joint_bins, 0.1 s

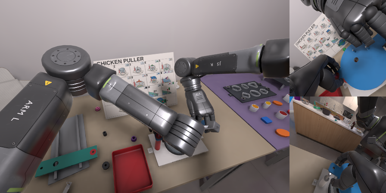R joints 117 17 -132 82 -42 105 37, 399 -195 154, -4 -23 -97, -97 -22 10, 47, tips 15 16 125, 24 78 125, 6 78 126, -10 40 66, -21 39 59. L joints 104 1 -103 117 67 -101 130, 354 -40 117, 4 6 -100, -96 -27 -6, 28, tips 15 -26 124, 21 -69 125, 4 -68 124, -12 -60 120, -28 -66 110. Torso joints 327. Base. Camera 86 6 546, 75 6 -66, 8 -100 0

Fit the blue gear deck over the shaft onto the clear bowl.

128 128 128 128 128 127 128 126 128 128 128 128 128 128 128 128 128 128 128 128 128 128 128 128 128 128 128 128 128 128 35 128 128 128 128 128 128 128 128 128 128 128 128 128 128 128 128 128 128 128
